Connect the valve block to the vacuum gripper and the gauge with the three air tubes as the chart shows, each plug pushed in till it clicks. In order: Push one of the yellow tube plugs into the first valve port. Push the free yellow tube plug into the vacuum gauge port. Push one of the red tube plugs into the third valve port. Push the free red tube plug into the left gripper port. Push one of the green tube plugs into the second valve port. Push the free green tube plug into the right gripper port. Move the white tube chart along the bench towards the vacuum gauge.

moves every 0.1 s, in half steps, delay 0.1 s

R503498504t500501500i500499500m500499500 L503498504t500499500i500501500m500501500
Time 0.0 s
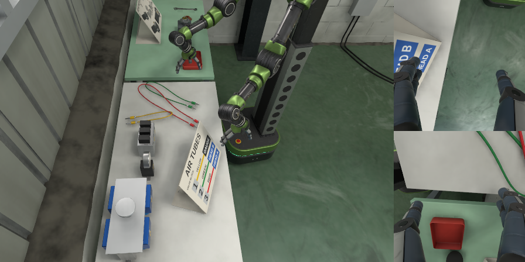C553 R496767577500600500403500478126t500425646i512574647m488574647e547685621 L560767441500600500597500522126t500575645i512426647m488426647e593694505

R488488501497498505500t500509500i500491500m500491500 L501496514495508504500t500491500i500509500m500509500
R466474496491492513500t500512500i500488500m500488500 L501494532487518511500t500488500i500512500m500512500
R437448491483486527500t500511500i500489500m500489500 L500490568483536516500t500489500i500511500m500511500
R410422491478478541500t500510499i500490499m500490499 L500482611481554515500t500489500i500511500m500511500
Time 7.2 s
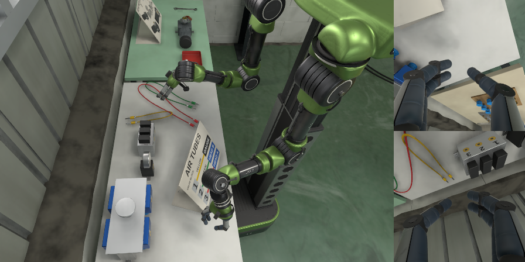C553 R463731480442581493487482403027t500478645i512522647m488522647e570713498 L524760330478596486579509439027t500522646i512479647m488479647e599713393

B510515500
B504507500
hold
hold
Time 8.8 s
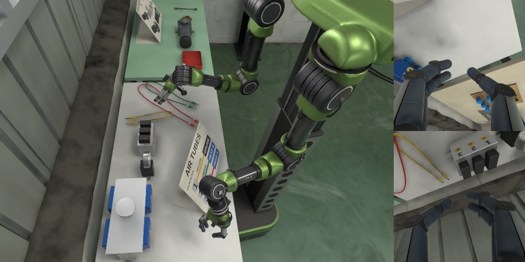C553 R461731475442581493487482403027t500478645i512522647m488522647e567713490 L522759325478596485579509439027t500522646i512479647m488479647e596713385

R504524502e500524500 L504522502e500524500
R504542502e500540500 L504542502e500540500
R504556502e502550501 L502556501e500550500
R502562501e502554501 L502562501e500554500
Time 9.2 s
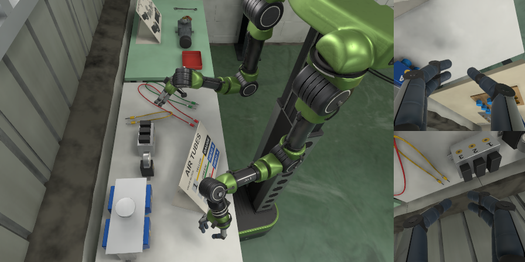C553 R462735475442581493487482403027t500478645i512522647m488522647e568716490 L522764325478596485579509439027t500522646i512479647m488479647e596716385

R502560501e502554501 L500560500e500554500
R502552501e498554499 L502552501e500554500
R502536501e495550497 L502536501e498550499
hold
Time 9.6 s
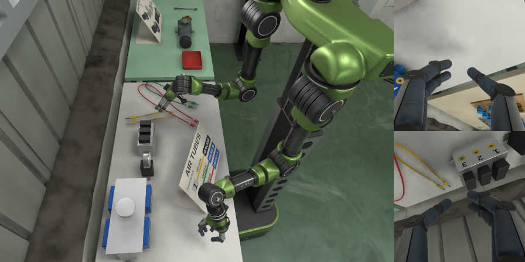C553 R462745475442581493487482403027t500478645i512522647m488522647e568726490 L522774325478596485579509439027t500522646i512479647m488479647e596725385

hold
hold
hold
R499510522503496495500 L478484495498502504500
R493522546506490489500 L451464490494506506500
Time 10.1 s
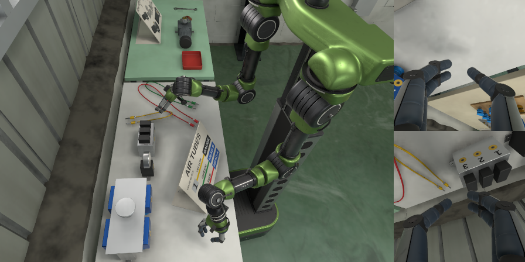C553 R462747475442581493487482403027t500478645i512522647m488522647e567730490 L522775325478596485579509439027t500522646i512479647m488479647e596729385

R486538581509484482500 L416440482490512510500
R478550604513478475500 L396426478488514514500
R468562615515474472500 L396426478488514514500
R454572607514472469500 L410436481489512512500
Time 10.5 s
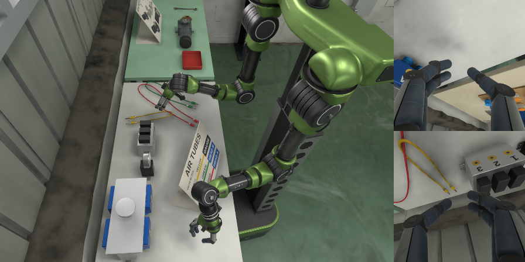C553 R459752486450586492493487401027t500478645i512522647m488522647e566730490 L510767322472594482575510435027t500522646i512479647m488479647e589729381

R432578568514470469500 L443458488
R409580522512468470500 L473476495
R394576477512468470500
R387572453510468469500
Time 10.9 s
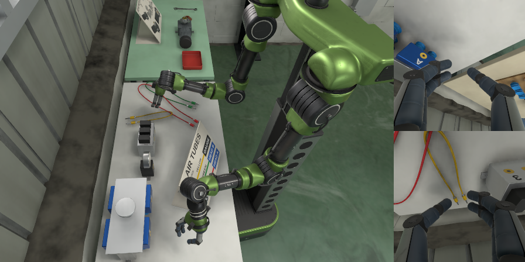C553 R449766499468594492509494401027t500478645i512522647m488522647e553729489 L498759319467592479571510430027t500522646i512479647m488479647e580729377

R384570449507468470500
R385570461504468471500
R401562481504472475500 L502500501
R421548499503478481500
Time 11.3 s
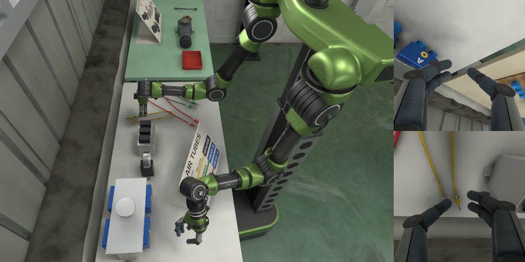C553 R430779492487599492527496404027t500478645i512522647m488522647e528721487 L498759319467592479571510430027t500522646i512479647m488479647e580729377

R452530504501486489500
hold
R496502500
hold
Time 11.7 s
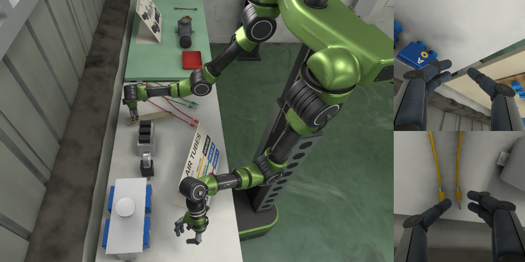C553 R419785492497600492536494407027t500478645i512522647m488522647e513713486 L498759320467592479571510430027t500522646i512479647m488479647e581729377

hold
hold
hold
R500518500
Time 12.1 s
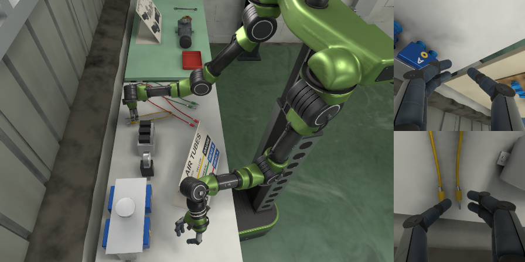C553 R419785492497600492536494407027t500478645i512522647m488522647e513713486 L498759319466592479571510430027t500522646i512479647m488479647e581729377

R502536501
R502552501
R502556501499502502500
R503552499
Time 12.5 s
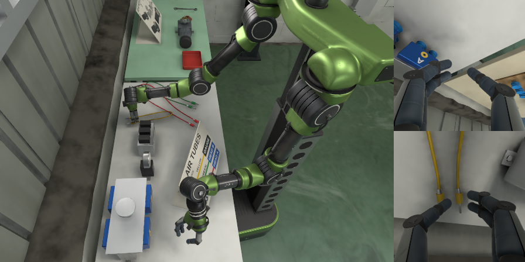C553 R419790492497600492536494407027t500478645i512522647m488522647e511711486 L498759319466592479571510430027t500522646i512479647m488479647e581729377

R503542499
R502524501
hold
Rt500498501
